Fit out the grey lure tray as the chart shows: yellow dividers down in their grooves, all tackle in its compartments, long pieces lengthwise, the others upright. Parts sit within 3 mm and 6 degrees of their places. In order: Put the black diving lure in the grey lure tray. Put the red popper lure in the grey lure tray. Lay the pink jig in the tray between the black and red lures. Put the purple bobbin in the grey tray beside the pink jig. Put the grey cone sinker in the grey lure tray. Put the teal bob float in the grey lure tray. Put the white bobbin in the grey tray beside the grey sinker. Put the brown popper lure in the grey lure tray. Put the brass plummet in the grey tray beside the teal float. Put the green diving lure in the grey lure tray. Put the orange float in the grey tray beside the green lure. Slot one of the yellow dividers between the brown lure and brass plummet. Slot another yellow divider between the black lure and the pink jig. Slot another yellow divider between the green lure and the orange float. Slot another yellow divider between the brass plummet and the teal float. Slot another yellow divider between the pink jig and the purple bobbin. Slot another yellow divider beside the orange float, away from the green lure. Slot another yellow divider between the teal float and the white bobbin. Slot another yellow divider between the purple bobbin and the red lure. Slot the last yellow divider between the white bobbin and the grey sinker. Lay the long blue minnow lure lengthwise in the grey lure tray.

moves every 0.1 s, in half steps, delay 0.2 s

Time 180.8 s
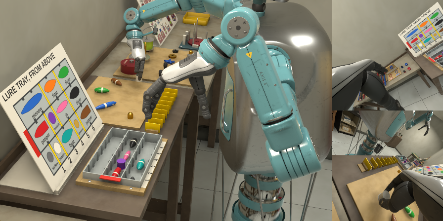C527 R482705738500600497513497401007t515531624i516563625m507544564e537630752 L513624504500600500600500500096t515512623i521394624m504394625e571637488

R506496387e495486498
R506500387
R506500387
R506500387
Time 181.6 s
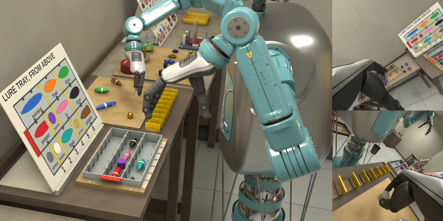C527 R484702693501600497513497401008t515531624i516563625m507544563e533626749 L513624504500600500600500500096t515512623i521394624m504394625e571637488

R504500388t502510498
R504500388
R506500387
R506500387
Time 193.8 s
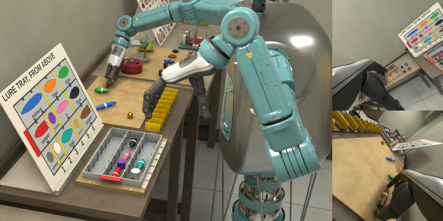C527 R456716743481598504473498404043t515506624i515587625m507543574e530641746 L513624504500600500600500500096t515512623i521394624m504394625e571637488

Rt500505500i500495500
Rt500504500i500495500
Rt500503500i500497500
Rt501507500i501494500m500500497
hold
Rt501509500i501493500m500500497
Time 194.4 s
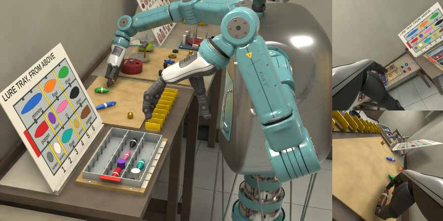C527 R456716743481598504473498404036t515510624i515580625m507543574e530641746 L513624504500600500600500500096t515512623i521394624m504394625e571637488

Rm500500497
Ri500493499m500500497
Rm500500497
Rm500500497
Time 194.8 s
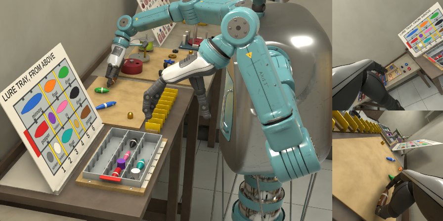C527 R456715743481598504473498404035t515511624i516580626m507543570e530641746 L513624504500600500600500500096t515512623i521394624m504394625e571637488

R500500500
R500490500m500500497
R501474497
R504456488
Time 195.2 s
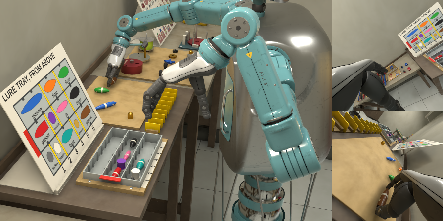C527 R456715743481598504473498404035t515511624i515579625m507543566e530641746 L513624504500600500600500500096t515512623i521394624m504394625e571637488

R508446473m500501499
R520456442
R530474414500498500500
R534490399
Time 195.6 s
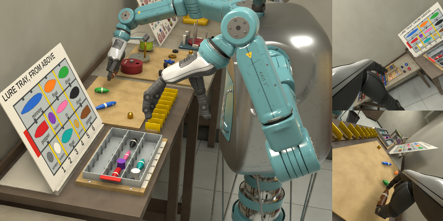C527 R457707740481598504473498404035t515511624i515580625m507544564e534636749 L513624504500600500600500500096t515512623i521394624m504394625e571637488

R535496397
R535500397498498501500e516488507
R535500397
R535500397
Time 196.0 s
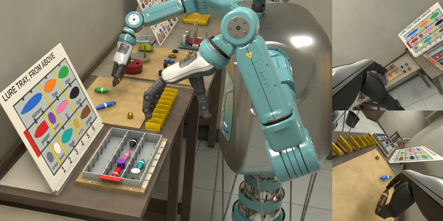C527 R464704718481598504473499404036t515511624i515580625m507544564e541633753 L513624504500600500600500500096t515512623i521394624m504394625e571637488

R535500397497498499500
R535500397
R535498397500496500500
R535498397
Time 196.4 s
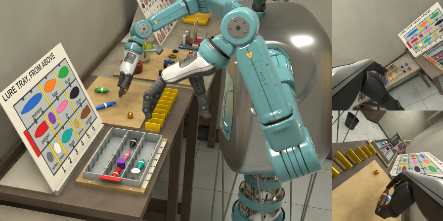C527 R472704696481598503475498403036t515511624i515580625m507544564e541631753 L513624504500600500600500500096t515512623i521394624m504394625e571637488

R535500397e454494478
R535500397
R534500399498498501500
R529500417e463532474
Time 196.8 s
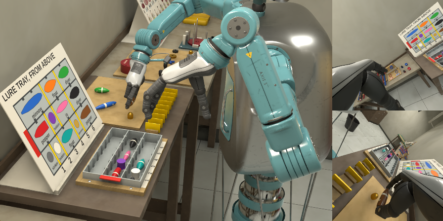C527 R479704674481598504476499403036t515511624i515580625m507544564e534631750 L513624504500600500600500500096t515512623i521394624m504394625e571637488

R522500439e485566480
R518500449e503598481
R516500450e509610475
R520500438500498500500e509624453
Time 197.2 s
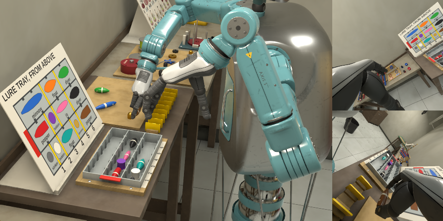C527 R485704658481598503477499403036t515511624i515580625m507544564e526638744 L513624504500600500600500500096t515512623i521394624m504394625e571637488

R525500425e506632430
R530500414e506630409
R531502407e505618392
R530504410e508592393
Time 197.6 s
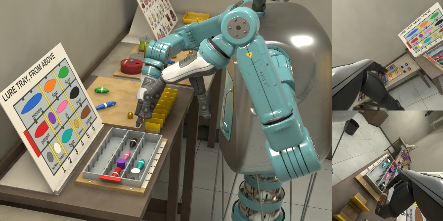C527 R490704643481598503479499402036t515511624i515580625m507544564e527663735 L513624504500600500600500500096t515512623i521394624m504394625e571637488

R526508422e508564410
R520510444e510542435
R513514469e513530462
R505510485e512518482
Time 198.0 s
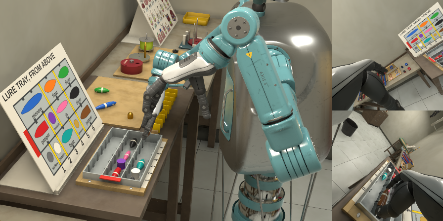C527 R496705626481598503478499402036t515511624i515580625m507544564e529683713 L513624504500600500600500500096t515512623i521394624m504394625e571637488

hold
hold
Rt499508499
hold
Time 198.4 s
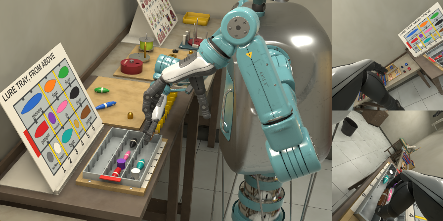C527 R497707623481598503479499402036t515511624i515580625m507544564e531687708 L513624504500600500600500500096t515512623i521394624m504394625e571637488

hold
R502514499500498500500e516512496
R501526497500496500500e530522490
R501536497500496500500e540528488
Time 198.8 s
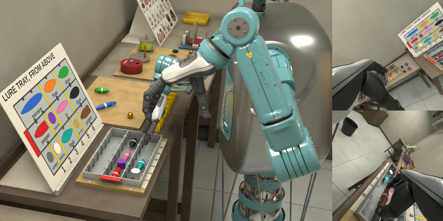C527 R497707623481598503479498402035t514511624i515580625m507544564e531687708 L513624504500600500600500500096t515512623i521394624m504394625e571637488

R502540499500496500500e539526489
R502536499e528518495
R500522500
R500510500
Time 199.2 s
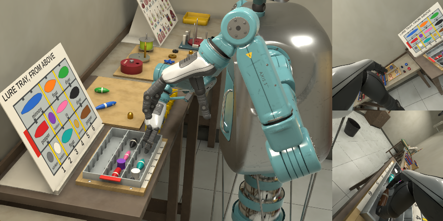C527 R497715622481598502482498402035t514511624i515580625m507544564e538692705 L513624504500600500600500500096t515512623i521394624m504394625e571637488

R500504500
Rt502508500
hold
Rt501506500i500494500
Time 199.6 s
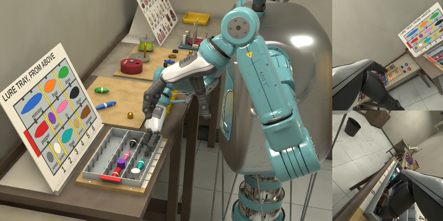C527 R497717622481598502482498402036t514511624i515580625m507544564e540693705 L513624504500600500600500500096t515512623i521394624m504394625e571637488

Rt500502500i500498500
Rt500499500i500501500
Rt500498500i500501500
Rt500498500i500502500
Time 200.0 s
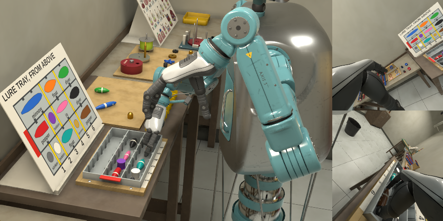C527 R497717622481598502482499402036t514511624i515581625m507544564e539693705 L513624504500600500600500500096t515512623i521394624m504394625e571637488

Rt500497500i500502500
hold
Rt500497500
hold
R497496499510502492500
R496492495522504485500
R497490493529504482500t501501500i501501500m500500502
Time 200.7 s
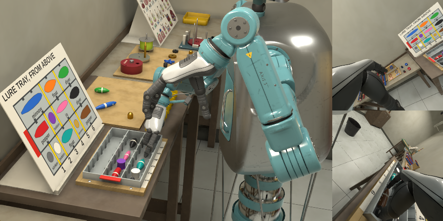C527 R497717622481598502482499402041t513508624i515583625m507544564e540693705 L513624504500600500600500500096t515512623i521394624m504394625e571637488

R497490493529504482500i500501500m500499506
R497490493529504482500t501502500i500501500
R495492493529504482500m500500505
R494492492529504482500e452470453
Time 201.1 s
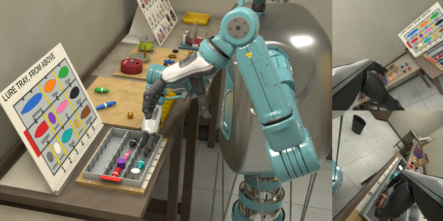C527 R497715622493598520480519404041t514507624i515584625m507544566e530691695 L513624504500600500600500500096t515512623i521394624m504394625e571637488

R497492493527504482500m500500502e455468458
R498496501517504489500
R501498508m500500501
R503500512m500500502
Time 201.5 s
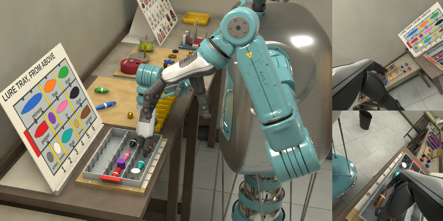C527 R497713621507591540481541411040t515509624i515584625m507544571e521685685 L513624504500600500600500500096t515512623i521394624m504394625e571637488

R503500512
R502500510
R502500510
R501500508m500500501
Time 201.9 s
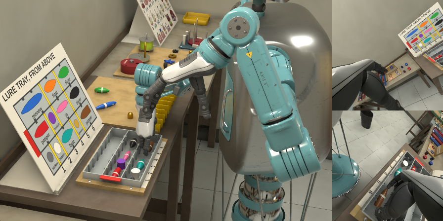C527 R497713623509590543481543412040t515509624i515584625m507543573e520685685 L513624504500600500600500500096t515512623i521394624m504394625e571637488

hold
hold
hold
hold
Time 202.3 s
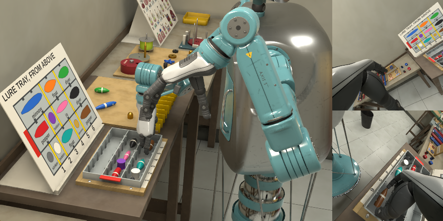C527 R497713625509590542481543412040t515509624i515584625m507543574e521685687 L513624504500600500600500500096t515512623i521394624m504394625e571637488

R499500503
R500500506
R500500506
hold
hold
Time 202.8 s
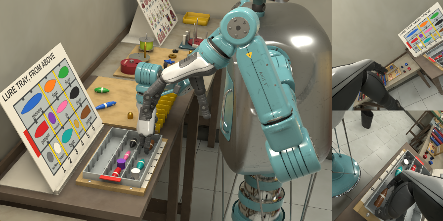C527 R497713626509590542481543412040t515509624i515584625m507543574e521685687 L513624504500600500600500500096t515512623i521394624m504394625e571637488

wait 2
R499500498
R498496496
R498482496
R499466498t500503500i500497500
R499440507496500500500t500508500i500491500e494494490
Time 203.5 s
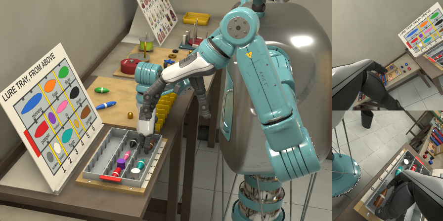C527 R497713625509590543481543412040t515509624i515584625m507543574e521685687 L513624504500600500600500500096t515512623i521394624m504394625e571637488

R496422521488500503500t500512500i500488500e496494502
R491430551476500505500t500511500i500489500e500494552
R485452580468500507500t500508500i500495500e517500595
R481474596464500506500t500502500i500497500
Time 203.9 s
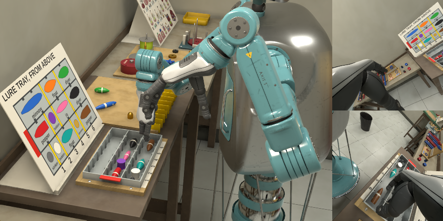C527 R497701627508592538481539410029t515516624i515576625m507543574e519684686 L513624503500600500600500500096t515512623i521394624m504394625e571637488

R480488599462500507500t500498500i500499500
R482498587468500507500t501502499i501494499m500500499
R484500571474500506500t501502500i500499500m499500500
R488502550484500504500t501503500i500498500
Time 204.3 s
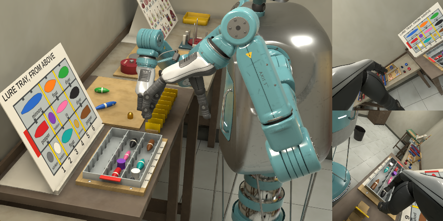C527 R493694642504598517480517404020t515522624i515571625m507543574e527685707 L513624504500600500600500500096t515512623i521394624m504394625e571637488

R491502532494500500500t500500501i499502500m500500501
R495500515
R498500505500500500500
hold
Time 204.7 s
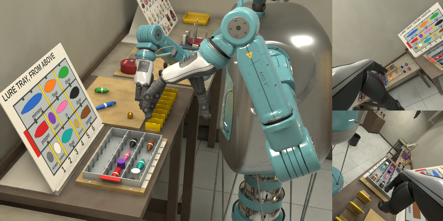C527 R490694655500600500479500402017t515524624i515569625m506543574e536686718 L513624504500600500600500500096t515512623i521394624m504394625e571637488

hold
hold
Re492478529
Re487452557
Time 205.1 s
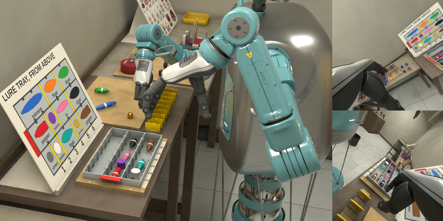C527 R490694656500600500479500402018t515523625i515570625m506543575e536685718 L513624504500600500600500500096t515512623i521394624m504394625e571637488

Re484438567
R500500500e486434560
Re484434552
Re486434545
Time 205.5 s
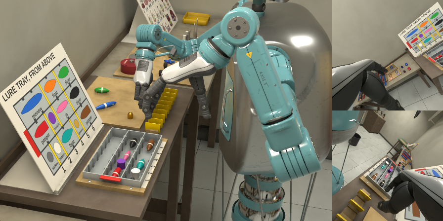C527 R490694656500600501479501402018t515523625i515570625m506543575e534677728 L513624504500600500600500500096t515512623i521394624m504394625e571637488

Re485434538
Re485434532
Re487438527
Re487440521
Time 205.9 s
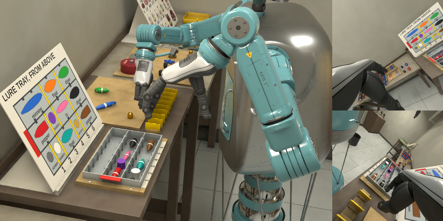C527 R490694656500600501479501402018t515523625i515570625m506543575e531663737 L513624504500600500600500500096t515512623i521394624m504394625e571637488

R502500499e487442516
Re488444513
Re487446510
Re488448507
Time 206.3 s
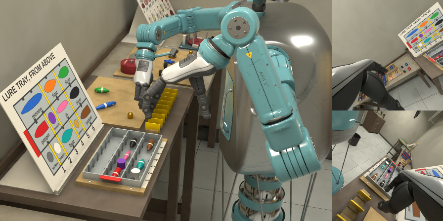C527 R490694656500600500479500402018t515523625i515570625m506543575e528650742 L513624504500600500600500500096t515512623i521394624m504394625e571637488

Re489452505
hold
hold
hold
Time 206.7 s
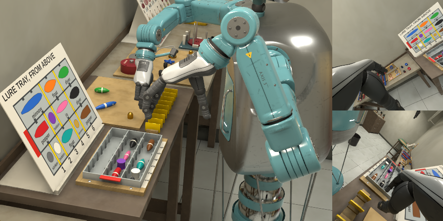C527 R490694656500600500479500402018t515523625i515570625m506543575e525639743 L513624504500600500600500500096t515512623i521394624m504394625e571637488

hold
R500500500500498500500
R501498497497498499500
R506496493495496498500
R511494489490494497500
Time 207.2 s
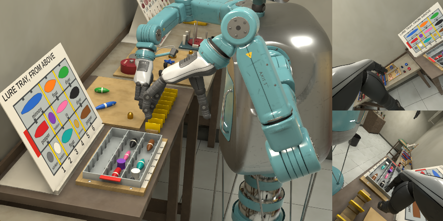C527 R490694656500600500480500402018t515523625i515570625m506543575e525638743 L513624504500600500600500500096t515512623i521394624m504394625e571637488

R513488484486490497500e503494501
R515484479481488497500e500490500
R515478472478488498500e504498505
R516472470473488498500e504500505
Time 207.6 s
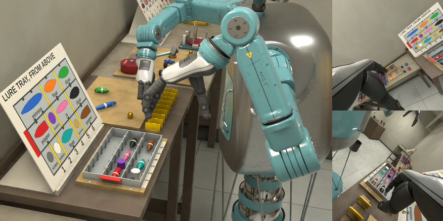C527 R492692653502600492485492401018t515523625i515570625m506543575e525638744 L513624504500600500600500500096t515512623i521394624m504394625e571637488

R513466469467490498500e506498504
R506460467464494502500e505496502
R498456468462498503500e506498504
R490452470463502504500e506500504
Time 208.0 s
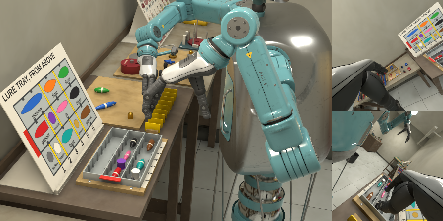C527 R495687646504597474492475404018t515523625i515570625m506543575e526637744 L513624504500600500600500500096t515512623i521394624m504394625e571637488

R477452475462510507500e509500505
R466452481463516509500e509498507
R455456490467524509500e509500507
R444462499474530511500e509500507
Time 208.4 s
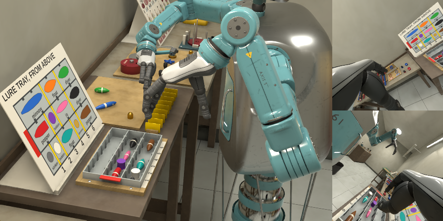C527 R491675639498584446490446416018t515523625i515570625m506543575e527637745 L513624504500600500600500500096t515512623i521394624m504394625e571637488

R435474511480536510500e509496505
R432488524488540507500e511498506
R430502535497542503500
R434516544506540500500
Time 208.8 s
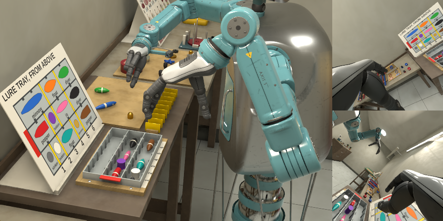C527 R478668639478573436477432430018t515523625i515570625m506543575e529636747 L513624504500600500600500500096t515512623i521394624m504394625e571637488

R442532550514538497500e509498507
R456544555521536494500e509498505
R470556558527532487500e509500505
R483558559530524483500e509498505
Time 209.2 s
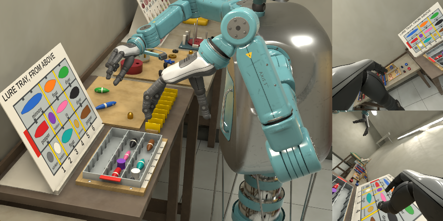C527 R464673649463577449457437436018t515523625i515570625m506543575e531636748 L513624504500600500600500500096t515512623i521394624m504394625e571637488

R499562556530518479500e509498505
R512560551530512477500e509498505
R523558547529506475500e509498505
R530552542527500476500e509498505
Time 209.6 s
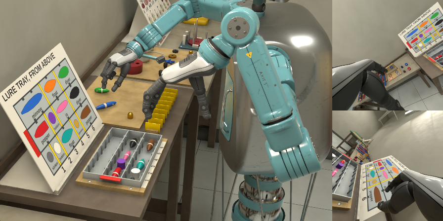C527 R462686663467590473439458433018t515523625i515570625m506543575e533635749 L513624504500600500600500500096t515512623i521394624m504394625e571637488

R533546534522496476500e506498504
R535538527519494477500e503498503
R535530522515492479500
R533524517512492482500
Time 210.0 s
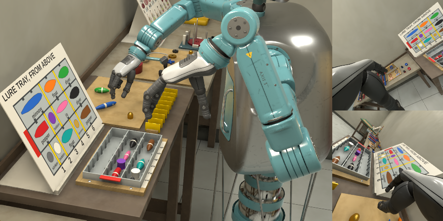C527 R470697671484598490434482427018t515523625i515570625m506543575e535635750 L513624504500600500600500500096t515512623i521394624m504394625e571637488

R527518513509494485500
R520510507504496490500
R512506504504496494500
R505504502
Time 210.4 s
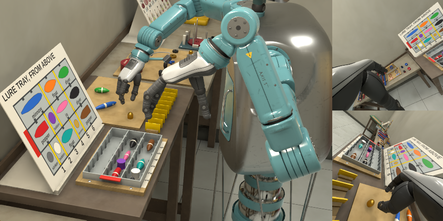C527 R476701675495600497436494423018t515523625i515570625m506543575e535634750 L513624504500600500600500500096t515512623i521394624m504394625e571637488

hold
R500500500
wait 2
R502510499
R504524498497500499500
